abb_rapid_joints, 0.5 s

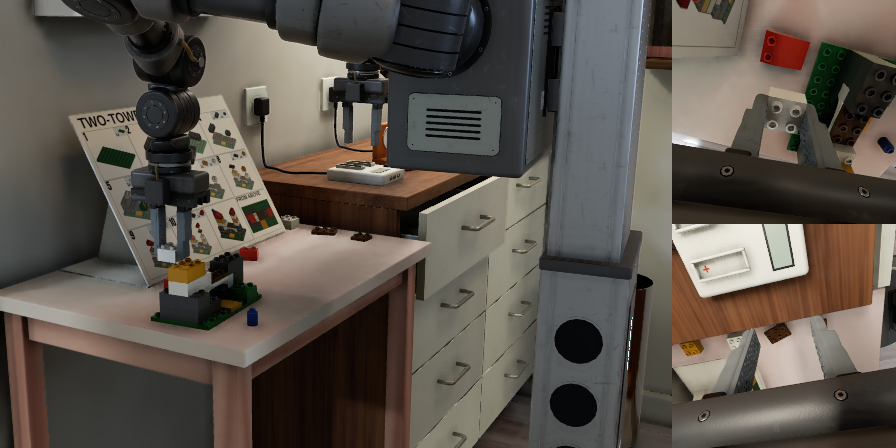R joints 124 67 -126 126 -79 8 61, 389 -437 182, 0 1 -100, -100 10 0, 48. L joints 101 13 -121 104 -60 3 88, 490 121 79, 1 0 -100, -100 1 -1, 30. Torso joints 717. Base. Camera -228 1251 441, 36 -90 -24, -93 -37 1
T_ROB_R: MoveAbsJ [124.5,67.2,-125.7,126.0,-79.5,8.5,61.2], vmax, fine, tool0;
T_ROB_R: g_MoveTo 48.3;
T_ROB_L: MoveAbsJ [100.8,13.4,-120.6,104.0,-60.3,3.4,87.9], vmax, fine, tool0;
T_ROB_L: g_MoveTo 30.3;
Set_torso [717.0];
Set_base [0.0,0.0,0.0];

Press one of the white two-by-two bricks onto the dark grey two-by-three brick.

T_ROB_R: MoveAbsJ [124.5,67.2,-125.7,126.0,-79.5,8.5,61.3], vmax, fine, tool0;
T_ROB_L: MoveAbsJ [102.1,9.5,-115.6,117.4,-63.8,0.0,103.9], vmax, fine, tool0;
T_ROB_L: g_MoveTo 0.1;
Set_base [0.1,0.0,0.0];
